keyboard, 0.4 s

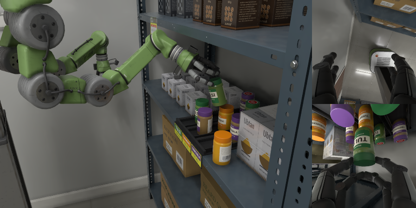R 202 287 916, 81 46 -37, 41 1 91, 44, tips 19 -29 146, 18 31 146, -18 5 139, -18 -5 139. L -294 459 1361, 0 100 0, 49 0 -87, 126, tips 18 74 147, 18 -74 147, -18 -74 147, -18 74 147. Base. Camera 496, -2 39 92, 100 4 0

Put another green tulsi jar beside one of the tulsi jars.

R> d17 f33 w55 i2 q4 j5 x15
